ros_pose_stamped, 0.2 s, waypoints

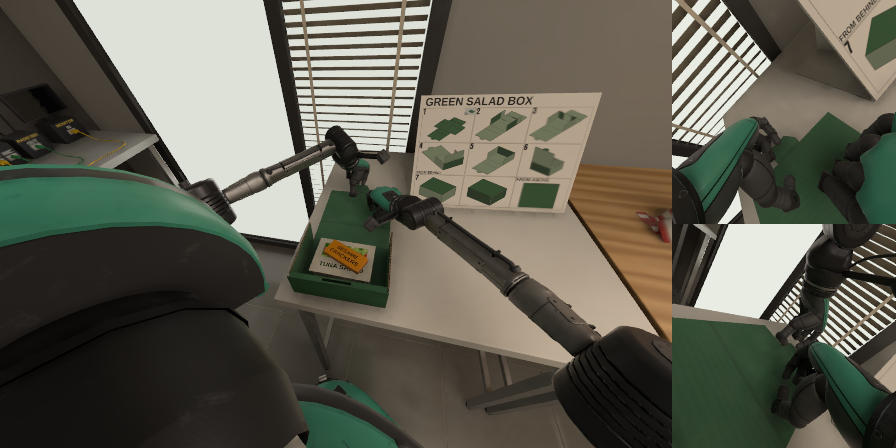R 517 310 870, 17 33 -93, 45 81 37, 3, tips 18 33 103, 19 58 107, 6 43 74, -10 40 66, -22 39 60. L 566 399 882, -7 -3 -100, -96 -27 8, 31, tips 16 -15 108, 16 -79 108, 6 -43 74, -10 -40 66, -21 -39 60. Base. Head 41 42. Camera 99 54 1334, 49 49 -72, 66 -75 -6
right_pose: {position: {x: 0.5170, y: 0.3098, z: 0.8695}, orientation: {x: 0.247, y: 0.950, z: 0.184, w: 0.043}}
right_gripper: {position: 0.0026}
right_thumb: {thumb_x: 0.0181, thumb_y: 0.0332, thumb_z: 0.1026}
right_index: {index_x: 0.0186, index_y: 0.0584, index_z: 0.1074}
right_middle: {middle_x: 0.0064, middle_y: 0.0433, middle_z: 0.0742}
right_ring: {ring_x: -0.0097, ring_y: 0.0401, ring_z: 0.0660}
right_little: {little_x: -0.0216, little_y: 0.0391, little_z: 0.0599}
left_pose: {position: {x: 0.5663, y: 0.3987, z: 0.8819}, orientation: {x: 0.797, y: -0.603, z: -0.021, w: 0.034}}
left_gripper: {position: 0.0312}
left_thumb: {thumb_x: 0.0159, thumb_y: -0.0150, thumb_z: 0.1081}
left_index: {index_x: 0.0158, index_y: -0.0791, index_z: 0.1083}
left_middle: {middle_x: 0.0064, middle_y: -0.0434, middle_z: 0.0742}
left_ring: {ring_x: -0.0099, ring_y: -0.0401, ring_z: 0.0659}
left_little: {little_x: -0.0212, little_y: -0.0390, little_z: 0.0596}
base: {forward: 0.0000, left: 0.0000, turn_left: 0.000}
head: {pan: 0.722, tilt: 0.741}

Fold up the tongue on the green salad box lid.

right_pose: {position: {x: 0.5186, y: 0.3083, z: 0.8569}, orientation: {x: 0.248, y: 0.949, z: 0.188, w: 0.045}}
right_gripper: {position: 0.0100}
right_thumb: {thumb_x: 0.0186, thumb_y: 0.0262, thumb_z: 0.1057}
right_index: {index_x: 0.0184, index_y: 0.0589, index_z: 0.1077}
right_middle: {middle_x: 0.0063, middle_y: 0.0434, middle_z: 0.0737}
right_ring: {ring_x: -0.0098, ring_y: 0.0405, ring_z: 0.0656}
right_little: {little_x: -0.0214, little_y: 0.0391, little_z: 0.0602}
left_pose: {position: {x: 0.5676, y: 0.3993, z: 0.8804}, orientation: {x: 0.797, y: -0.603, z: -0.022, w: 0.035}}
left_gripper: {position: 0.0315}
left_thumb: {thumb_x: 0.0159, thumb_y: -0.0152, thumb_z: 0.1077}
left_index: {index_x: 0.0159, index_y: -0.0792, index_z: 0.1083}
left_middle: {middle_x: 0.0065, middle_y: -0.0434, middle_z: 0.0743}
left_ring: {ring_x: -0.0100, ring_y: -0.0405, ring_z: 0.0652}
left_little: {little_x: -0.0208, little_y: -0.0393, little_z: 0.0590}
base: {forward: -0.0001, left: 0.0001, turn_left: 0.000}
